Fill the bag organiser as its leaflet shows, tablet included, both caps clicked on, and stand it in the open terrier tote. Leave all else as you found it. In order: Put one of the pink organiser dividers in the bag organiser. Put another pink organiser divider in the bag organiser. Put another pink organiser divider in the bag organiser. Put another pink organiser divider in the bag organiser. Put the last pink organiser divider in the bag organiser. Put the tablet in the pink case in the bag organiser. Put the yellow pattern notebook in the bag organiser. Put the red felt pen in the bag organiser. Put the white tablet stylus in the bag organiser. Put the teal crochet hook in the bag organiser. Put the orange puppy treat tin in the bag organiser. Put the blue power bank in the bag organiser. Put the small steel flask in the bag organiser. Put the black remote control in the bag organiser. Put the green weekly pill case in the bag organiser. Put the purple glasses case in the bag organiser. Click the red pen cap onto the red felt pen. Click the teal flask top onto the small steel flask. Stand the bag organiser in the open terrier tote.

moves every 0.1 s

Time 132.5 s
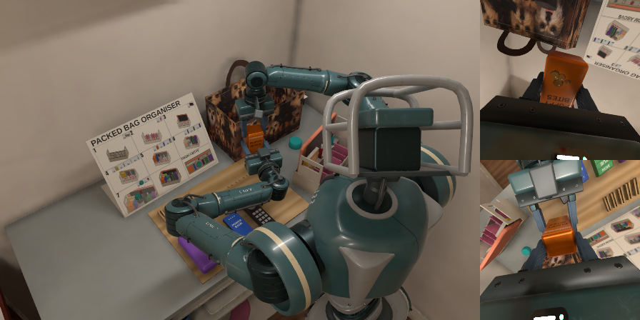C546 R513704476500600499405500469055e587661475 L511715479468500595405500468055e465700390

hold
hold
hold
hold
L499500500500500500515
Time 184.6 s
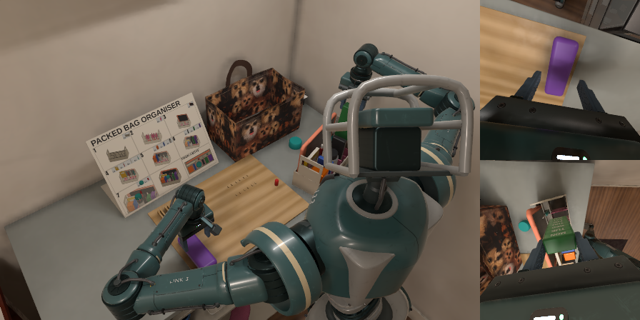C546 R601713513499600500579500438056e657672466 L468754406499600500423500436071e442694335

R501539500e504505496
R500525500
R500510500
hold
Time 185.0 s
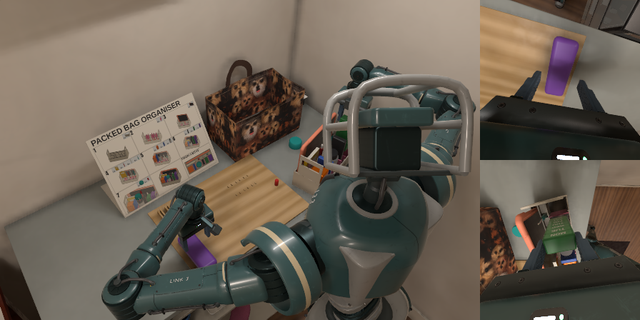C546 R601724513499600500579500438056e659673465 L468754406499600500423500436071e442694335

hold
R498503499500499498500 L499510500
R497507498499498497500 L499520501
R498511498 L499524501
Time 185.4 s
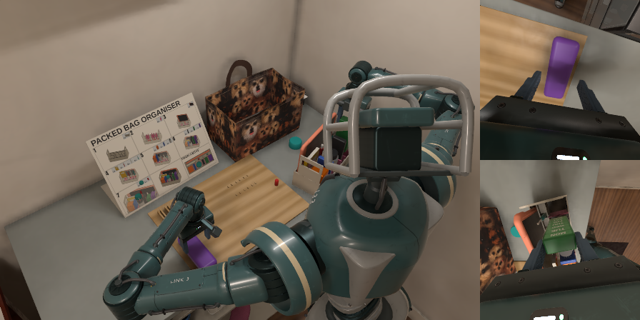C546 R601726512501600499579498439056e658674466 L468758406499600500423500436071e443696335

R499513499 L499521501500501501500
R500516499 L500513500
R500516499
R500510500
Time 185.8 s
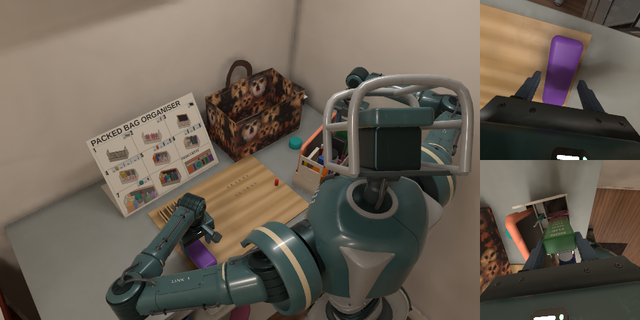C546 R600732512502600499580498439056e657675466 L467764406498600500423499437071e443698336

R500503500
hold
hold
R500508500 L500510500
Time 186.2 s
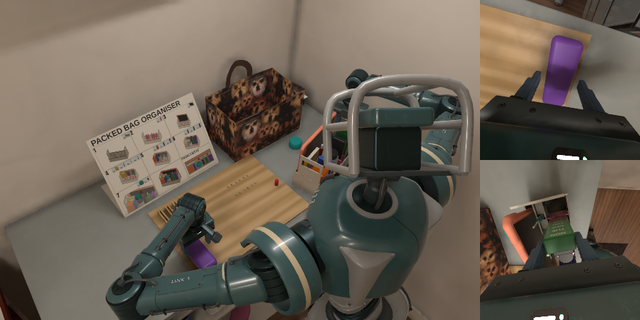C546 R600733512502600499580498439056e657675466 L467764406498600500423499437071e443698336

R500516500 L499520500501499499500
R500522500 L500525500
R500523500 L499522501
R501522500 L500514500
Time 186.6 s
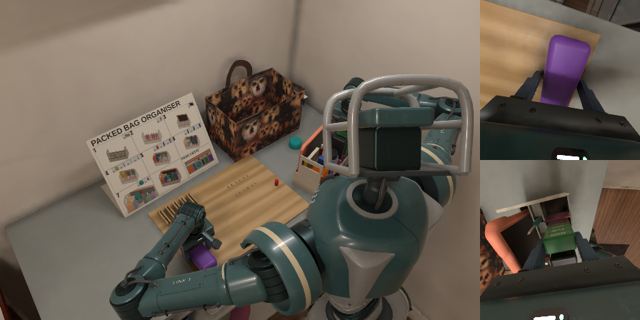C546 R600742512502600499580498439056e657677466 L467773406499600501423500436071e445701336

R501517500 L500505500
R500510500
hold
hold
R500502500500500500500
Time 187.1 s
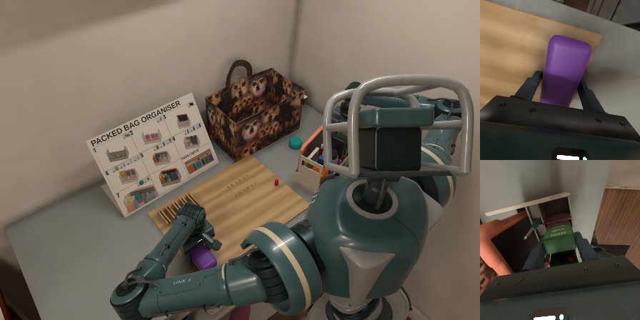C546 R600745512502600499579497439056e656678467 L467774406499600501423500436071e445702336

hold
hold
R500500500
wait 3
R500501500500500500510 L500500500500500500460
R500501500500500500506 L500500500500500500460
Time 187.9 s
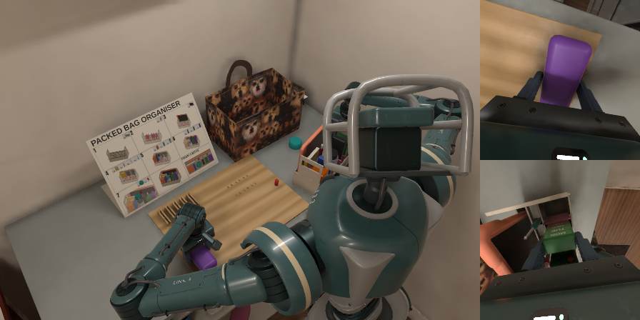C546 R600745512503600499579497439061e656678467 L467774406499600501423500436061e445702336

R500502500 L500500500500500500460
L500500500500500500490
L500500500500500500490
L500500500500500500490
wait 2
R500495500 L500495501
